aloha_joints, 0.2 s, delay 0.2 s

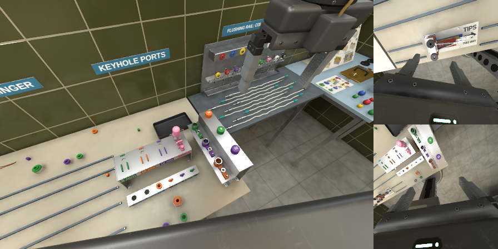R joints 147 34 -92 128 -83 56 -173, 327 -206 522, 0 0 -100, 0 -100 0, 110. L joints 69 132 -101 136 -60 -9 -99, 58 563 164, 1 1 -100, -17 -99 -1, 76. Torso joints 821. Base. Camera 124 -11 690, 61 -9 -79, -14 -99 0
[1.196, 2.301, -1.760, 2.377, -1.054, -0.161, -1.731, 0.69, 2.573, 0.598, -1.601, 2.233, -1.446, 0.978, -3.023, 1.00, 0.821, 0.000, 0.000, 0.000]

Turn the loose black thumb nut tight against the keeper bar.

[1.154, 2.292, -1.661, 2.408, -1.088, -0.117, -1.663, 0.72, 2.572, 0.599, -1.602, 2.233, -1.446, 0.978, -3.024, 1.00, 0.821, 0.000, 0.000, 0.000]
